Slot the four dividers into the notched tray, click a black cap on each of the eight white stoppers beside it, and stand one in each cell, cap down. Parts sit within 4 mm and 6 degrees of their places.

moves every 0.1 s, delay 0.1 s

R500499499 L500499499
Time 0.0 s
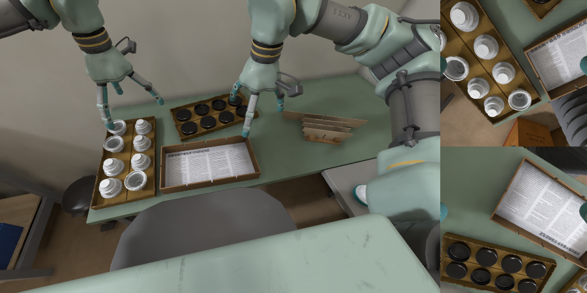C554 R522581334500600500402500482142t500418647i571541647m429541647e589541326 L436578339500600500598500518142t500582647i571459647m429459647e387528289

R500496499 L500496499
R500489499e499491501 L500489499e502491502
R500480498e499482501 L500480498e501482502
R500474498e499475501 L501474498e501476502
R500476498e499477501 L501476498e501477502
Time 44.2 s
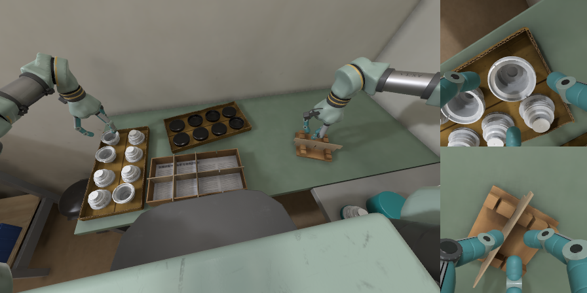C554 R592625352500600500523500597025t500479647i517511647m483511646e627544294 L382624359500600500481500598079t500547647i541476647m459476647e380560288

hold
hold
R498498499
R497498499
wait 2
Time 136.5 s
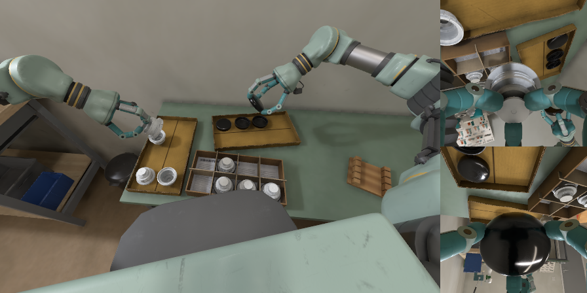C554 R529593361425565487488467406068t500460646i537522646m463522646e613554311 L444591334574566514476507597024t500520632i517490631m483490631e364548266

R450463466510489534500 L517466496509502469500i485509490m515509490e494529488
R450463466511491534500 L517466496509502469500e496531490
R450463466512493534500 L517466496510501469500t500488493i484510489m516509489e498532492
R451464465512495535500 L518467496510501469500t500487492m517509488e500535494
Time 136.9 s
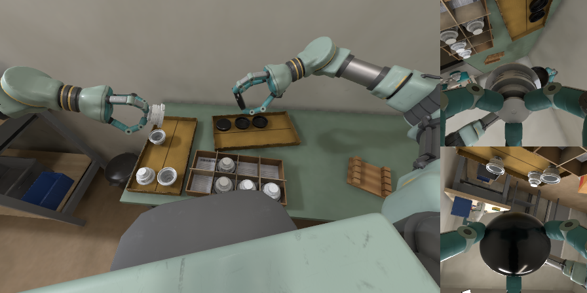C554 R512581350408535483510479403068t500460646i537522646m463522646e615561309 L451579333592535517480504598024t500520631i516490631m483490631e362558261

R448466466512496533500t500535486i453474473m546474473 L523469497509500471500i483510488
R443469468511498529500 L533472500508500474500t500486491i483510487m518510487
R443476473508499522500 L539479502506500481500i482511487m518511486
R450486480505500514500 L538487504504500488500
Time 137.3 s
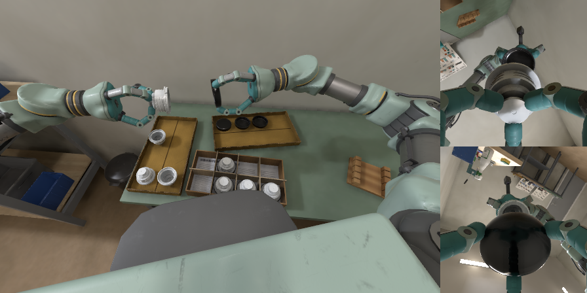C554 R493569340402506482518497402068t500460646i537522646m463522646e609573311 L460569333598505518481501598023t500520631i516490631m483490631e364568263

R464493487502500507500 L529493503
R480497493 L518497501i483511487m518510487
hold
R498498498
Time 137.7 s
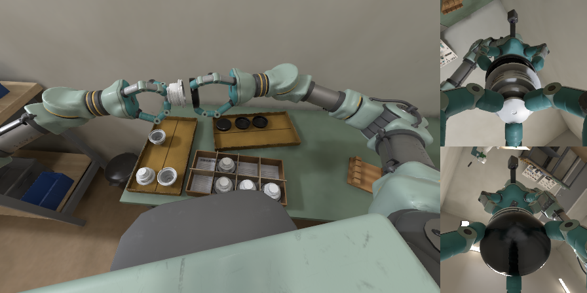C554 R484568337402500482518500402068t500460646i537522646m463522646e604576314 L468568334598500519481500598023t500520631i516490631m483490631e367571267

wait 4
R501499499
hold
hold
R498499499 L503499499
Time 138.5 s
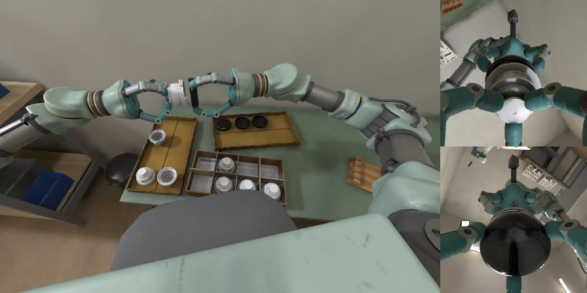C554 R484568337402500482518500402068t500460646i537522646m463522646e604576315 L468568334598500519481500598023t500520631i516490631m483490631e367571267

R495499499 L506499499
R493499498 L508499500
R494498498 L507498500
Ri453475472m547475472
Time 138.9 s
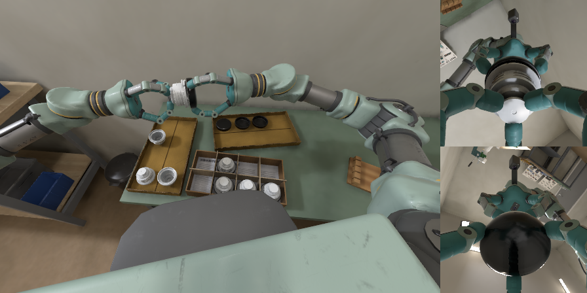C554 R482568337402500482518500402068t500460646i537522646m463522646e602576315 L470568335598500519481500598023t500520631i516490631m483490631e368571268

hold
R500499498
L501499498
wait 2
R500499499
Li483510488
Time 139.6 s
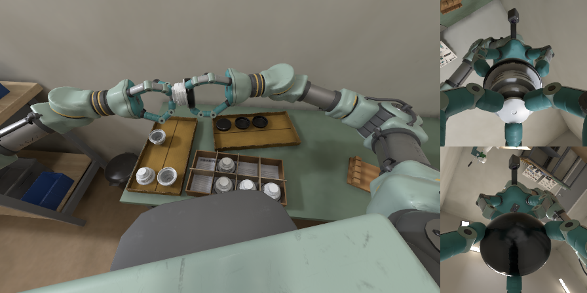C554 R482568337402500482518500402068t500460646i537522646m463522646e602576316 L470568335598500519481500598023t500520631i516490631m483490631e368571269

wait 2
R496499498 L505499499
R492499497 L509499500
R490499496 L512498500
R488498495t500534487i453476474m546475473 L514498500t500486491i483511488m519510487
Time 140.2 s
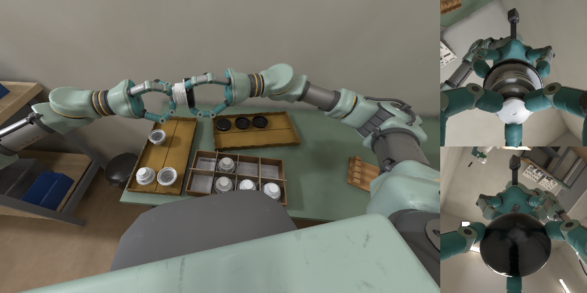C554 R481568337402500482518500402068t500460646i537522646m463522646e602576316 L471568335598500519481500598023t500519631i516490630m483490630e368571269

R487498495t500535485i455473474m545473474 L514498500t500485491i480512485m520512485
R488499494 L514498499500501500500t500483490i478513483m522513484
Lt500481489i477514482m523514482
Lt500481488i476514481m524514481
Lt500480488
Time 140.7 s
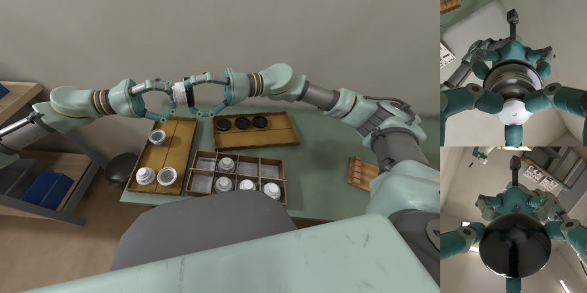C554 R481568337401500483517500401068t500460645i537522646m463521646e601576316 L471568335598500520480500598023t500519629i516490628m483490628e368571269

hold
R494499495 L508499497
R501499496 L501499496
R505499498 L497498495
L497498496
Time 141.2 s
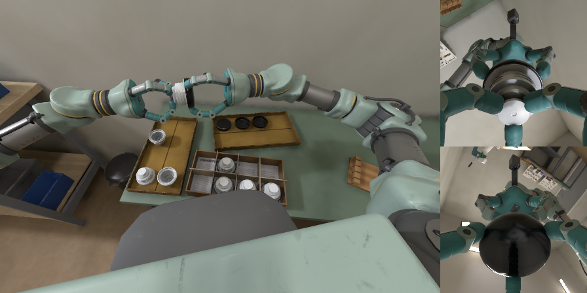C554 R481568337402500482518500402068t500460645i537522646m463521646e602576316 L471568335598500519481500598022t500519630i516490629m483490629e368571269

hold
Lt500482488i477514481m523514481
Lt500483489i479513482m522513482
R503498500 Lt500484490i480513484m521512484
Rt500528491i464479484m537479484 Lt500485490i481512485m519511485
Rt500510498i487492497m514492497 Lt500486491i482511486m519511486
Rt500499500i501500500m499500500
Rt500498500i501501500m498501500 L498499499m518511486
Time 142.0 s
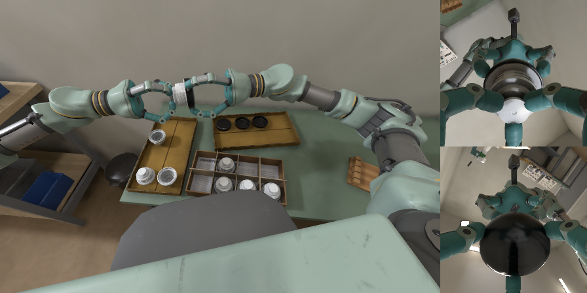C554 R482568337402500482518500402069t500459645i538523646m462522646e602576316 L471568334598500518482500598023t500519631i516490630m483490630e368571269

R502499500t500497500i502501500m498501500
Rt500496500i502501500m497501500 Lt500486492i483511487m518510487
Rt500495500i503501500m497502500
Rt500496501m498501500
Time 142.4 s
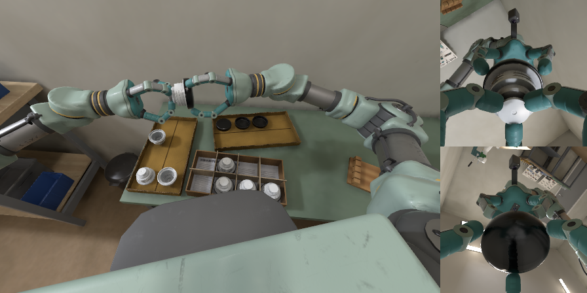C554 R482568337402500482518500402076t500455645i540524646m459523646e602576315 L470568335598500518482500598023t500520631i516490630m483490630e368571269

R503499499 L498498498t500486491
R514499501m500501500 L489498496
R525501505502500498500 L480500494500500502500
R531509513507499492500 L478507489499500508500
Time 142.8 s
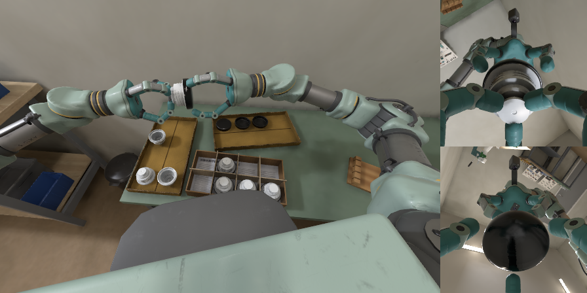C554 R483568337402500482518500402081t500452646i542525646m458524646e603576315 L469568334598500518482500598023t500520631i516490630m483490630e368571268

R529519521512499484500 L483514485497500516500
R522527526516498478500 L495520482496500523500
R515531528519497475500 L504524482495500527500
R511533529520496474500 L511526483495500529500
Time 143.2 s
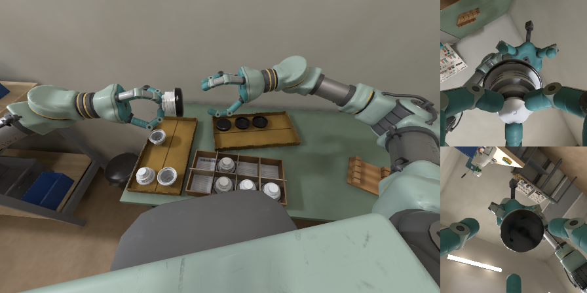C554 R493575344404519482520510403081t500452646i542525646m458524646e607568315 L463573330597518518482500598023t500520631i516490630m483490630e363561263

R509534529520495473500e488479512 L514527483495499529500e507448516
R508534529519494472500e476470520 L516527483495499529500
R507534529518493472500e472467521 L516527482495499529500
R507533529518491472500e467467522 L516527482495500530500
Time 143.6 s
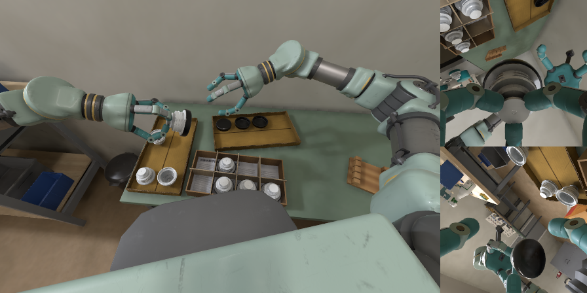C554 R496586353413547484529522407081t500452646i542525646m458524646e603562318 L467583325588545517481500598023t500520631i516490630m483490630e365549267

R507533529517490472500 L516527482495500530500
R507534528517489472500 L516527483495499530500
R506534528516489471500 L517527483495499530500
R506535528515488471500 L517528483495499530500
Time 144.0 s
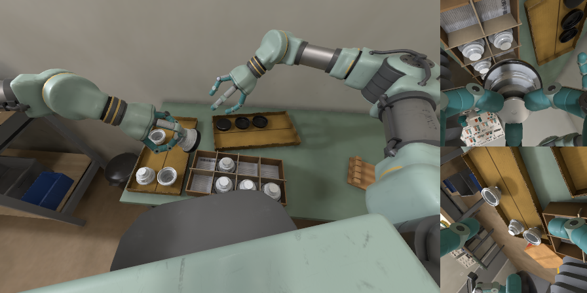C554 R499598363434574487547527416081t500452646i542525646m458524646e592552325 L472593319568572513482499598023t500520631i516490630m483490630e375528276

R506534528514487471500 L517528483495499530500
R506534528512487471500 L516529482495499530500
R506535528511486471500 L516529483495499530500
R505538528510486471500 L517529483495499529500
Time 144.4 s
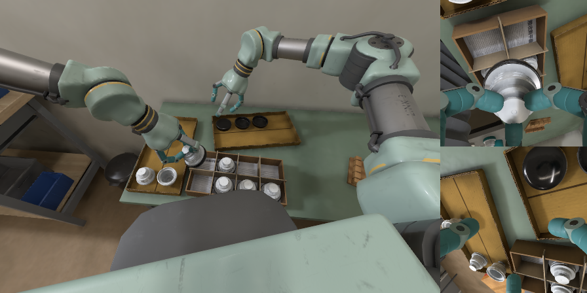C554 R501611373462592492566521428081t500452646i542525646m458524646e576546331 L477603314540591509481498598023t500520631i516490630m483490630e397511289

R505542526509486472500 L516529484496499528500
R503543520507489478500 L514528485497499523500
R502541512504493485500 L511525488498500518500
R501528505502496492500 L507517492498500511500
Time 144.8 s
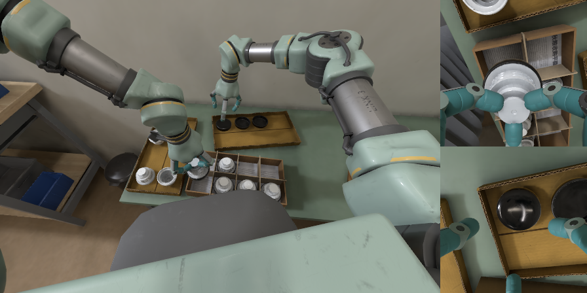C554 R504625382493600498581505441081t500452646i542525646m458524646e556547334 L481613309509599504481497598023t500520631i516490630m483490630e424506299

R501514501 L503509495
R500504499
R499500498501500500500
hold
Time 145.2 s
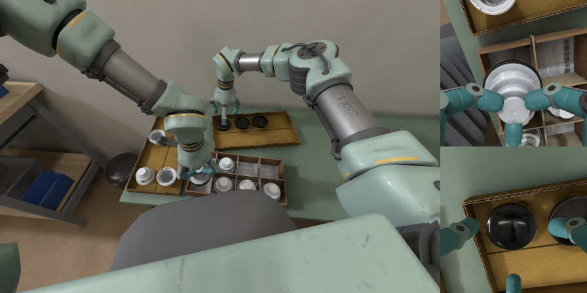C554 R505632384500600500583500444081t500452646i542525646m458524646e551551334 L482618307500600503481497598023t500520631i516490630m483490630e434508302

hold
hold
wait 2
R500498497
hold
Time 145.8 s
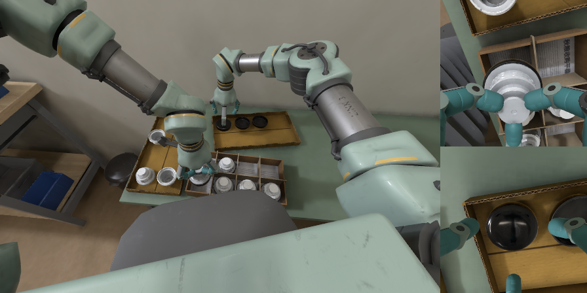C554 R505632384500600500583500444081t500452646i542525646m458524646e551551334 L482618307500600503481497598023t500520631i516490630m483490630e434508302

hold
hold
L499509498501500501500e507505504
L498520498502500501500e512512508
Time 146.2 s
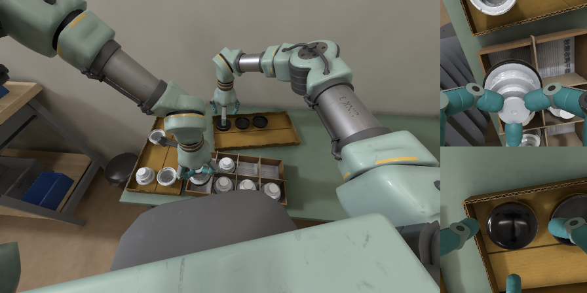C554 R505632383500600500583500444081t500452646i542525646m458524646e551551334 L482618307500600503481497598023t500520631i516490630m483490630e434508302

L498530498e513520512
L499533498e506530515
L500533499e497539517
L500531498e492542516
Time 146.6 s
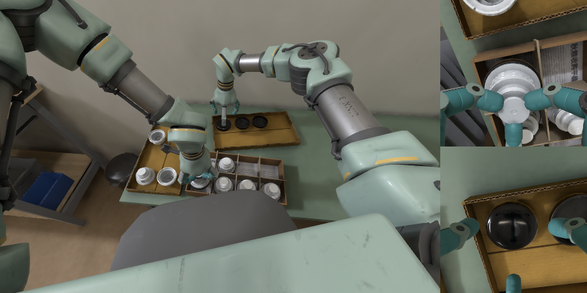C554 R505633383500600500583500444081t500452646i542525646m458524646e551551334 L482627307499600504481496598023t500520631i516490630m483490630e437513305

L499526498e490539513
L499520498e492530509
L499512499e495519505
Le498509502
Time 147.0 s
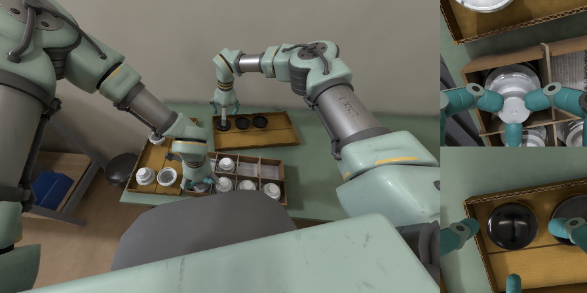C554 R505633383500600500583500444081t500452646i542525646m458524646e551551334 L482636307499600504481496598023t500520631i516490630m483490630e435525310

L500501499
hold
hold
Lt500489493i486508490m514508490
Lt500496498i495503497m506503497
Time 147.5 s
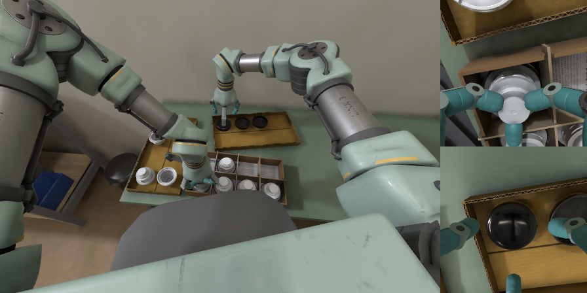C554 R505632383500600500583500444081t500452646i542525646m458524646e551551334 L482637307499600504481496598023t500520631i516490630m483490630e435527310

Lt500501500i500500501m500500501
Lt500502500i501499500m499499500
Lt500503500i502499500m498499500
Lt500504500i503498500m497498500
Lt500509501i508496501m492496501
Lt500509502i509495502m491495502
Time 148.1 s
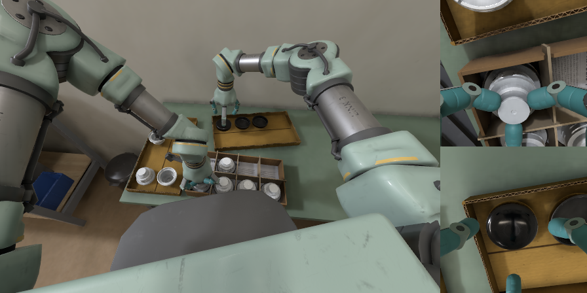C554 R505633383500600500583500444081t500452646i542525646m458524646e551551334 L482637307499600504481496598030t500524631i519488630m480489630e435527310

L500500498t500504501i509495503m491495503
Li508496504m498498502
Li507497504m501500501
hold
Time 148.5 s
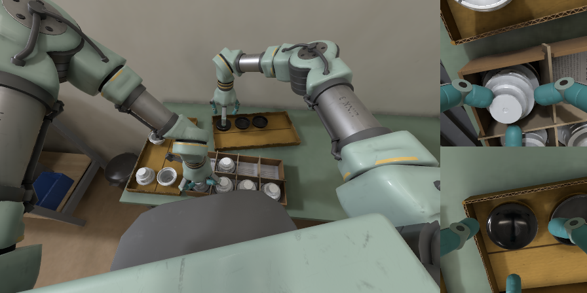C554 R505632383500600500583500444081t500452646i542525646m458524646e551551334 L482637307499600504481496598047t500530633i528484632m472484633e435527310

Li498501500
Li496502499
L499496498i496502499
L499484499
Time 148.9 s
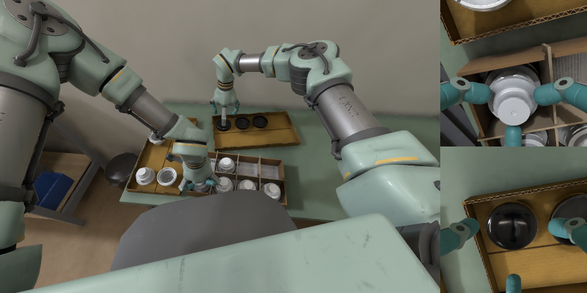C554 R505632383500600500583500444081t500452646i542525646m458524646e551551334 L482637307499600504481496598045t500530633i527484633m474485633e435527310

L496470499
L481463502500502500500
L462464504499504500500
L442475508499506500500e431491478
